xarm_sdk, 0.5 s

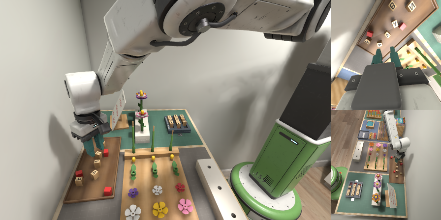R 851 -126 120, -1 0 -100, -77 -64 1, 26. Base. Camera 798 305 508, -35 -79 -49, -93 36 8
arm.set_servo_cartesian([850.8, -125.8, 119.8, 179.5, 0.2, -50.4])
arm.set_gripper_position(235)
base.move(0.0, 0.0, 0.0)

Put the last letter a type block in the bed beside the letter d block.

arm.set_servo_cartesian([871.2, -108.7, 59.9, 179.9, 0.0, -50.5])
